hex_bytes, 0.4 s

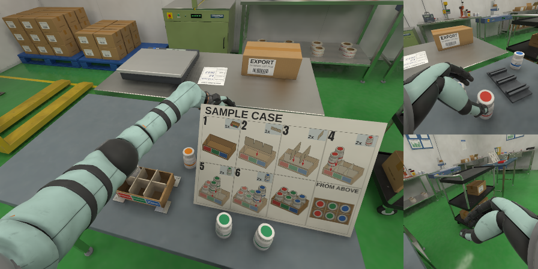R 500 399 224, -4 57 82, 100 0 5, 14, tips 12 26 104, 18 53 106, 4 52 105. L 89 462 566, 59 77 -24, -37 0 -93, 55, tips 13 -6 105, 18 -73 105, 3 -74 106. Base. Head 20 36. Camera 570, -4 70 72, 100 5 0

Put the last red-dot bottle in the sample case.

800800800800800800D288008008008008008008008008007DB7FA99980581A8066AC8007BD800801842800800842800800800800800800
